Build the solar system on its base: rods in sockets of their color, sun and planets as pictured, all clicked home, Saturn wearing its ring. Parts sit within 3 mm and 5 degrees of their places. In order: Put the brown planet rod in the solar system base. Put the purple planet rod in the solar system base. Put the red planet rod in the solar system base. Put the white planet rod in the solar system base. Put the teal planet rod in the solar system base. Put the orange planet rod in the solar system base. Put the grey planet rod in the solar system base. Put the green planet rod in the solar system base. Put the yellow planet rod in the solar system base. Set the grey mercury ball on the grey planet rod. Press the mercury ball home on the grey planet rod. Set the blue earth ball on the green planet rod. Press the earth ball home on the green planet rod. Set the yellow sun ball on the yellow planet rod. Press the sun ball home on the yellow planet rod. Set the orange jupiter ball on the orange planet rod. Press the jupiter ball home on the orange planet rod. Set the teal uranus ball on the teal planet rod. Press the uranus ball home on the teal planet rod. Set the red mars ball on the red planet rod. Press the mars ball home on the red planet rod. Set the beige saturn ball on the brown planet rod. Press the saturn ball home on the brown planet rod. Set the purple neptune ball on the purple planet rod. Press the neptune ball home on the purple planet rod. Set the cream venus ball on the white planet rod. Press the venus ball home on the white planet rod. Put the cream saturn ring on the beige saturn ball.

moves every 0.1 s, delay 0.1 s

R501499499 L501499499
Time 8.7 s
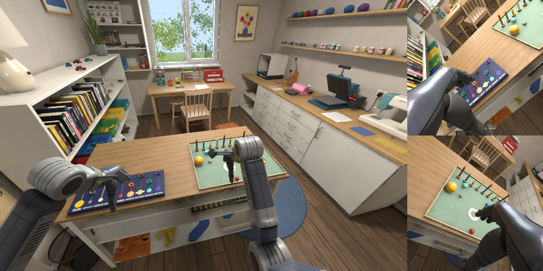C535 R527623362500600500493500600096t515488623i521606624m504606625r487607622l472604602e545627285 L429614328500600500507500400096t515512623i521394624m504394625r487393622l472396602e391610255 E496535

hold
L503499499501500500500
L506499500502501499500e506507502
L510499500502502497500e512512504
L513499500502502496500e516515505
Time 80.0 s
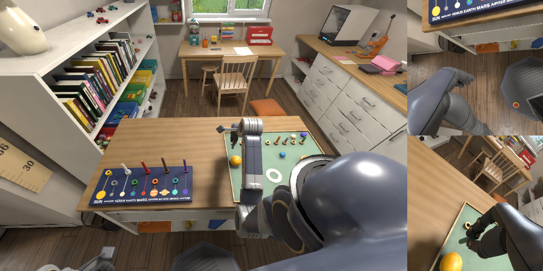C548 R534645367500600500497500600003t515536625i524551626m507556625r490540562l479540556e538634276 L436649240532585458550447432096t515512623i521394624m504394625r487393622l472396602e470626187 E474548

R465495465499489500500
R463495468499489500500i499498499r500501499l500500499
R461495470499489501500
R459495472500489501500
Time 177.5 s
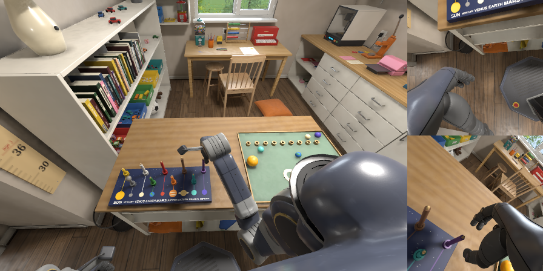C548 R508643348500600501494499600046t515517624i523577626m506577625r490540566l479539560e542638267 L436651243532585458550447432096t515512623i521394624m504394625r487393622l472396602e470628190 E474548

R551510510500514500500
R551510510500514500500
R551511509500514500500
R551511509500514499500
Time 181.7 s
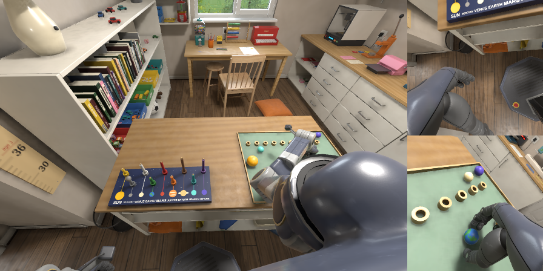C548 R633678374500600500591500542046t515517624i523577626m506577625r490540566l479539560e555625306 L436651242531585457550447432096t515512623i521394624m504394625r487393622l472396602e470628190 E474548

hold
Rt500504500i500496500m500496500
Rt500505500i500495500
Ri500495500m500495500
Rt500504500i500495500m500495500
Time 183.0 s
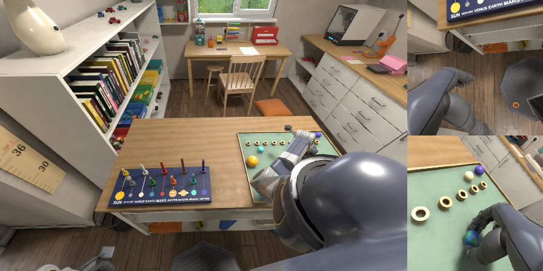C548 R633678374500600500591500542028t515522624i524565626m506564626r490540566l479539560e555625306 L436651242531585457550447432096t515512623i521394624m504394625r487393622l472396602e470628190 E474548

R499498499t501507499i500496499m500501499r500500497l500500497
R500493499t500507499i499496499m500499499
R500487498r500500497l500500498
R499479498i499495499r500500497l500501498
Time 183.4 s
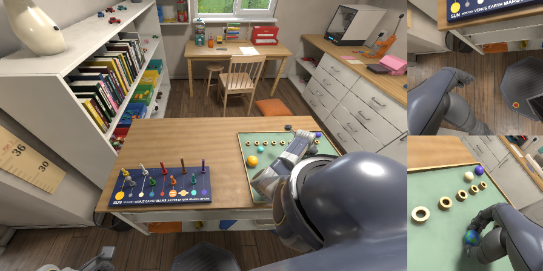C548 R633676374500600500591500542026t515524624i524564626m506565625r490540563l479539557e554625306 L436651242531585457550447432096t515512623i521394624m504394625r487393622l472396602e470628190 E474548

R499475499t501506499
R500477499r500501498l500501498
R500483499m500498500
R499490499t502507499r500501498
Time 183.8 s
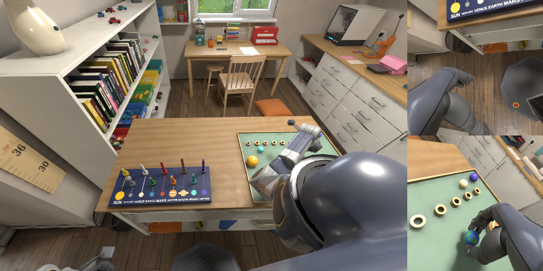C548 R633667374500600500591500542026t514524625i524564626m506565625r490541560l478540555e554624307 L435651242531585457550447432096t515512623i521394624m504394625r487393622l472396602e470628190 E474548

hold
Rm500498499l501500499
hold
R500497498t501507498i499494498r500501499
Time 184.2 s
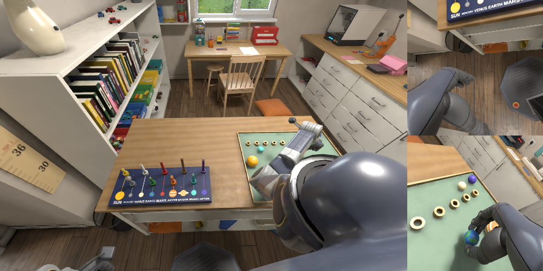C548 R633666374500600500591500542025t515524625i524564626m506565625r490541559l479540554e554624307 L436651242531585457550447432096t515512623i521394624m504394625r487393622l472396602e470628190 E474548

R500491498
R497482498500499500500t501508498
R485473496500495500500i499495499
R472469493500492500500l500501499
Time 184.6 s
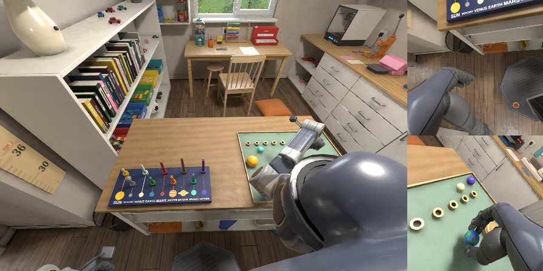C548 R632660373500600500590500543025t515524624i524564626m506565625r490542558l479541553e553624307 L436651242531585457550447432096t515512623i521394624m504394625r487393622l472396602e470628190 E474548

R460477490500489500500
R452487488500486500500
R449492487500485501500
R449494487499485501500
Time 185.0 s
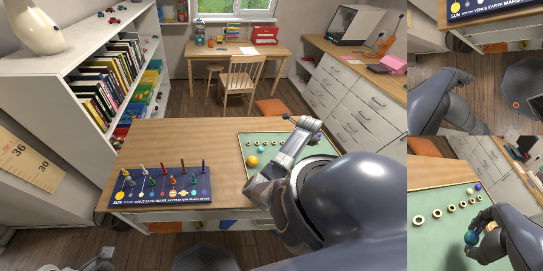C548 R614652369501600501581499559025t515524624i524564626m506565625r490542558l479541552e545631297 L435651242532585457550447432096t515512623i521394624m504394625r487393622l472396602e470628190 E474548

R449494488499485501500
R449494488500485501500
R449494487500485501500
R449494487500485500500
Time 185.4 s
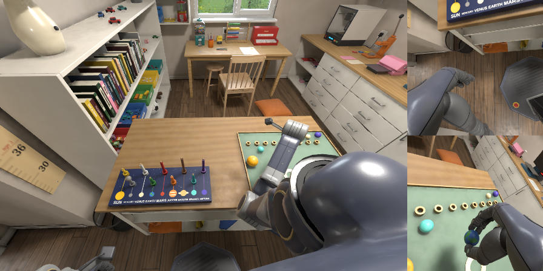C548 R591649364500600500566500576025t515524624i524564626m506565625r490542558l479541552e540636283 L436651242531585457550447432096t515512623i521394624m504394625r487393622l472396602e470628190 E474548

R449494488500485500500
R450494487500485501500
R450494487499485501500
R449494488499485501500
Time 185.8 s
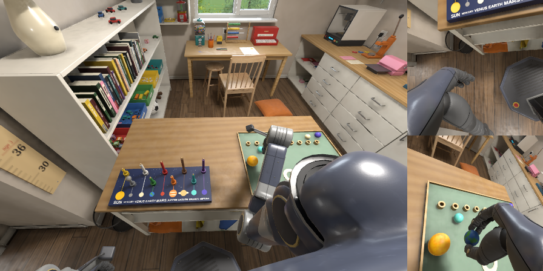C548 R569646359501600501546499589025t515524624i524564626m506565625r490542558l479541552e540637272 L436651243532585457550447432096t515512623i521394624m504394625r487393622l472396602e470628190 E474548

R449494488500485501500
R450493488500485501500
R450493488500485500500
R450493488500485500500
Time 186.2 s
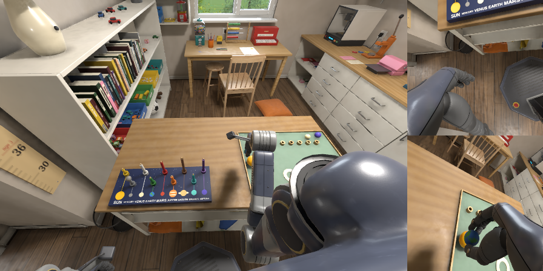C548 R546643354500600501525499597025t515524624i524564626m506565625r490542558l479541552e541638265 L436651242532585458550447432096t515512623i521394624m504394625r487393622l472396602e470628190 E474548

R451494488499485501500
R451494488499485501500
R450493488500486501500
R450493489500486500500
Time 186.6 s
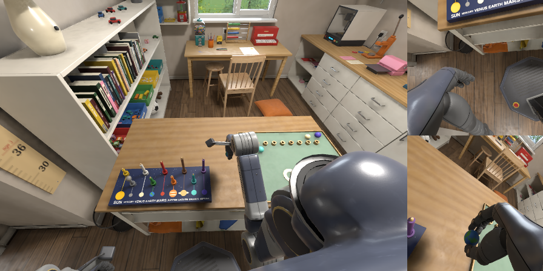C548 R523641349500600500502500600025t515524624i524564626m506565625r490542558l479541552e542638265 L436651243532585458550447432096t515512623i521394624m504394625r487393622l472396602e470628190 E474548

R450494488500485500500
R451494488500485501500
R451493488500485501500
R451493488500485500500
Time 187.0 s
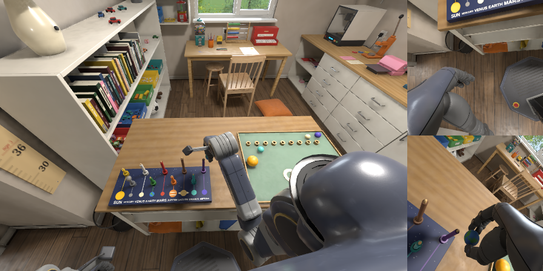C548 R501638344500600500479500598025t515524624i524564626m506565625r490542558l479541552e540637271 L436651243532585458550447432096t515512623i521394624m504394625r487393622l472396602e470628190 E474548

R451493488500485500500
R450493488500486501500
R450493488500486501500
R451493488500485501500
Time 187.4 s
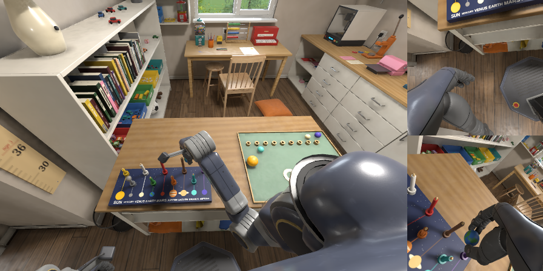C548 R478635339500600500458500591025t515524624i524564626m506565625r490542558l479541552e532636279 L436651243532585458550447432096t515512623i521394624m504394625r487393622l472396602e470628190 E474548

R451493488500485501500
R451494488500485500500
R451498488500485500500
R453505489500486501500t500508499i499494498r499500499
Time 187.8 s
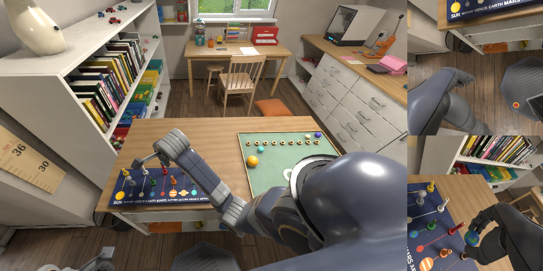C548 R456633334501600500438500578025t515524624i524564626m506565625r490542558l479541552e523632287 L436651242532585458550447432096t515512623i521394624m504394625r487393622l472396602e470628190 E474548

R463519491500489501500
R474531493500492501500
R487530496
R498522499
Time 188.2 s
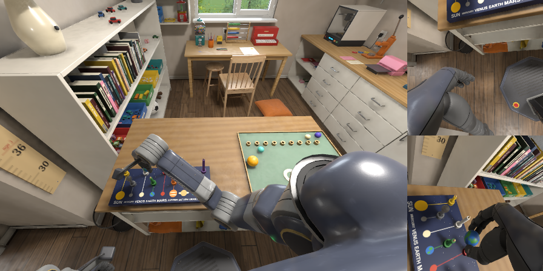C548 R441642330501600500426501568025t514524624i524564625m506565625r490542557l478542552e522632286 L436651242532585458550447432096t515512623i521394624m504394625r487393622l472396602e471628190 E474548

R502512500
hold
hold
hold
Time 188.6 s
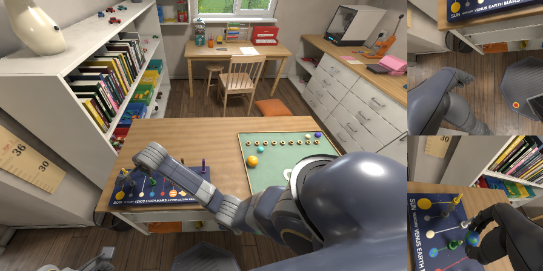C548 R440647330500600500427500568025t514524625i524564625m506565625r490542557l478542552e523632285 L436651242532585458550447432096t515512623i521394624m504394625r487393622l472396602e470628190 E474548

hold
hold
R502500499
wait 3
R500506500500499500500t502508499
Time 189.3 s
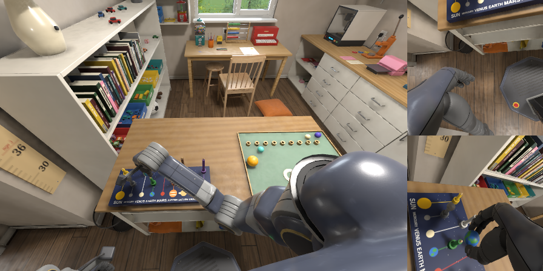C548 R441647330500600500427500568025t514524625i524564625m506565625r490542557l478542552e523633285 L436651242532585458550447432096t515512623i521394624m504394625r487393622l472396602e470628190 E474548

R500514501
R500519501
R501519501501500500500
R501516500
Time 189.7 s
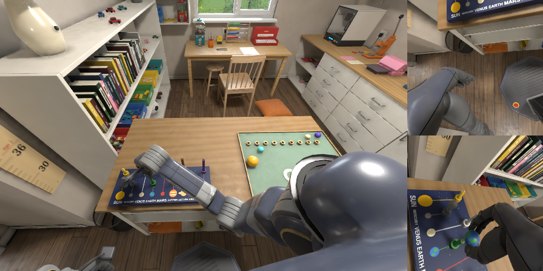C548 R441654331500600500426500567025t514524625i524564625m506565625r490542557l478542552e526634283 L436651242532585458550447432096t515512623i521394624m504394625r487393622l472396602e470628190 E474548

R501511499
R501505499
hold
hold
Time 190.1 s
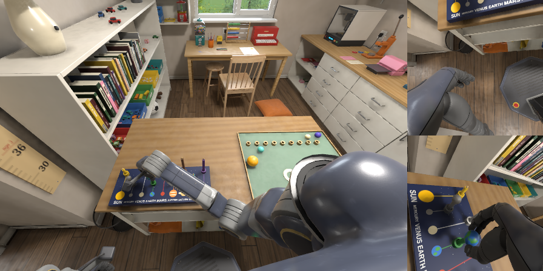C548 R441658331500600500426500567025t514524625i524564625m506565625r490542557l478542552e527634282 L436651242532585458550447432096t515512623i521394624m504394625r487393622l472396602e470628190 E474548

Rt502506499i499495499m500499500
Rt501502500i500498500
Rt500499500i500501500m500501500
Rt499498500i500502500m500502500
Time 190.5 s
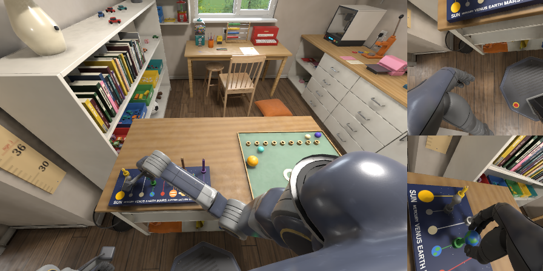C548 R441658331500600500426500567026t515524625i524565626m506565625r490542557l478542552e527634282 L436651242532585458550447432096t515512623i521394624m504394625r487393622l472396602e470628190 E474548

Rt500497500i500503500m500504500
Rm500503500
Rt500500499i500503500r500500502l500499502
Rt500502500l500498504
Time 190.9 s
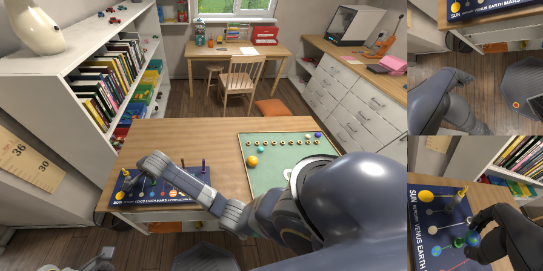C548 R441658331500600500426500567032t515521625i524568626m506569625r490542557l478541552e527634282 L436651242532585458550447432096t515512623i521394624m504394625r487393622l472396602e470628190 E474548

Rt500502500r500498506l500500503
R501494499t500502500l500500503
R502488499m500501500r500499505
R503486499r500500502l500500502
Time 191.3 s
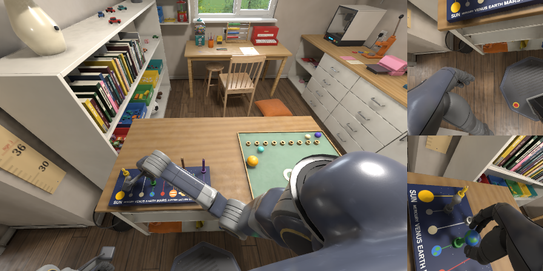C548 R441656331500600500426500567031t515523625i524569626m506569625r490540563l478541556e526634283 L436651242532585458550447432096t515512623i521394624m504394625r487393622l472396602e470628190 E474548

R504488500r500500502
R503493500l501500501
hold
hold
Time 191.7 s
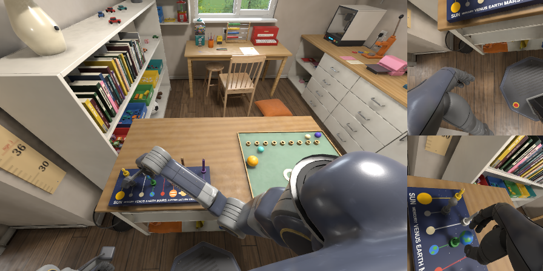C548 R442652331500600500426500567031t515524625i524569626m506570625r490540565l478540558e526634283 L436651242532585458550447432096t515512623i521394624m504394625r487393622l472396602e470628190 E474548

Rt500505500i500494500m500496500l501499502
Rt500513500i500488500m500488500
Ri500493500m500488500l500499501
Rt500505500i500493499m500495500
